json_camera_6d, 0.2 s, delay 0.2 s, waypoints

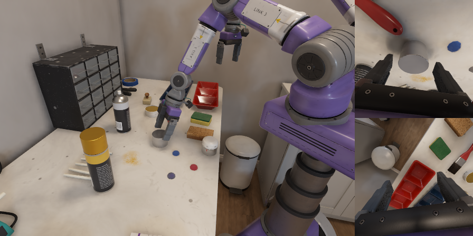R 234 -273 941, -3 86 51, -84 25 -48, 94. L -62 54 827, -34 87 35, 40 47 -78, 86. Camera 1267, 3 -86 -51
{"right": {"position": [0.234, -0.273, 0.941], "rotation": [0.543, 0.441, -0.715, -0.839, 0.255, -0.480], "gripper": 0.094}, "left": {"position": [-0.062, 0.054, 0.827], "rotation": [0.849, 0.127, 0.514, 0.403, 0.474, -0.783], "gripper": 0.086}}

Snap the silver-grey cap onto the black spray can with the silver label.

{"right": {"position": [0.234, -0.273, 0.941], "rotation": [0.543, 0.441, -0.715, -0.839, 0.255, -0.480], "gripper": 0.094}, "left": {"position": [-0.075, 0.085, 0.839], "rotation": [0.849, 0.127, 0.512, 0.400, 0.477, -0.782], "gripper": 0.086}}
